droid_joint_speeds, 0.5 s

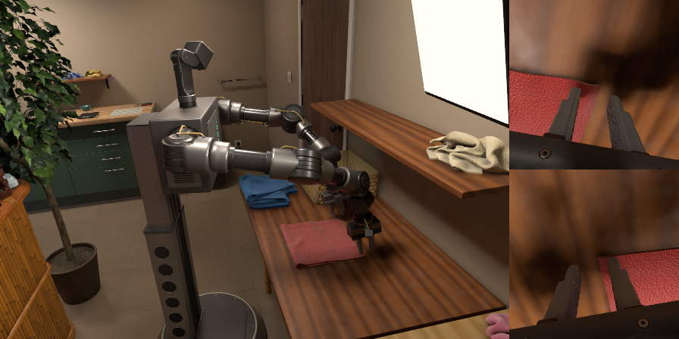R joints 85 7 -126 50 -49 12 40, 683 -173 38, 17 4 -99, -96 -21 -17, 31. L joints 87 -2 -128 60 -53 5 81, 628 81 38, 16 3 -99, 96 21 17, 31. Torso joints 796. Base. Camera 354 -1197 822, -6 92 -40, 100 4 -6

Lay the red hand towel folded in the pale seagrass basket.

[0.00, 0.00, 0.00, 0.00, 0.00, 0.00, 0.00, 0.71, 0.00, 0.00, 0.00, -0.01, 0.00, 0.00, 0.00, 0.71, 0.000, 0.000, 0.000, 0.000]
